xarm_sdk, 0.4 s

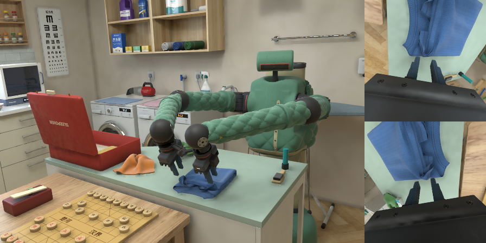R 961 -84 882, -44 -1 -90, 90 3 -44, 28. L 956 72 882, -45 -1 -89, -89 -2 45, 28. Base. Camera 1912 638 1375, -79 -57 -24, -58 82 -5
right.set_servo_cartesian([960.7, -83.7, 881.7, -154.2, 0.0, 92.0])
right.set_gripper_position(219)
left.set_servo_cartesian([956.5, 72.5, 881.5, 153.3, -0.2, -88.5])
left.set_gripper_position(218)
base.move(0.0, 0.0, 0.0)

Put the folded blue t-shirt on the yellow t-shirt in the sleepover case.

right.set_servo_cartesian([955.5, -85.6, 910.4, -160.7, 0.2, 97.9])
left.set_servo_cartesian([932.8, 78.0, 910.0, 157.4, -0.3, -82.7])
base.move(0.0, -0.1, 0.0)
